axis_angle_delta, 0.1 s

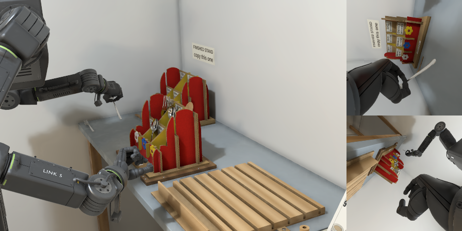R 318 -329 149, 99 13 -1, -13 98 12, 6, tips 14 26 90, 15 53 92, 5 36 62, -9 34 55, -18 33 50. L 402 429 104, 5 69 -72, -99 -6 -12, 0, tips 14 -31 90, 16 -43 92, 5 -37 54, -9 -36 48, -18 -34 44. Base. Camera 20 -1359 612, 32 90 -31, 93 -35 -6

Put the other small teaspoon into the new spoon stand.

right position: 0.0 0.0 0.0; gripper: 0.6; thumb: 0.0 0.0 0.0; index: 0.0 -0.1 0.0; middle: 0.0 0.0 0.0; ring: 0.0 0.0 0.0; little: 0.0 0.0 0.0
left position: -0.1 -2.1 1.3; rotation: 0.45 -0.02 -0.89 11.2; thumb: 0.1 -0.4 -0.2; index: 0.1 0.4 -0.2; middle: 0.0 0.0 0.0; ring: 0.0 0.0 0.0; little: 0.0 0.0 0.0
